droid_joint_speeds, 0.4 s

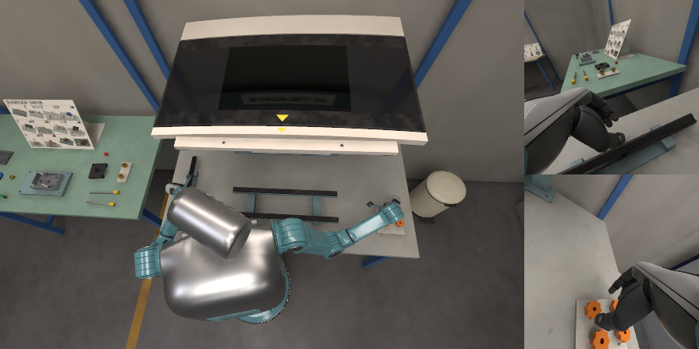R joints 1 28 78 88 24 -79 -20, 179 -739 90, -1 0 -100, 60 -80 0, 28, tips 15 17 125, 16 77 126, 6 43 74. L joints 19 21 -31 121 -21 -105 111, 483 245 131, 52 -12 -85, -24 -97 -1, 23, tips 15 -28 124, 22 -66 125, 4 -65 126. Torso joints 332. Base. Camera -134 -179 1336, 44 0 -90, -17 -98 -8

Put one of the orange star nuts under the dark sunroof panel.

[0.00, -0.02, 0.00, -0.02, 0.00, 0.03, -0.02, 0.71, 0.000, 0.000, 0.000, 0.000, 0.000, 0.000, 0.000, 0.000, 0.000, 0.00, 0.00, 0.00, 0.00, 0.00, 0.00, 0.00, 0.76, 0.000, 0.000, 0.000, 0.000, 0.000, 0.000, 0.000, 0.000, 0.000, 0.000, 0.000, 0.000, 0.000]
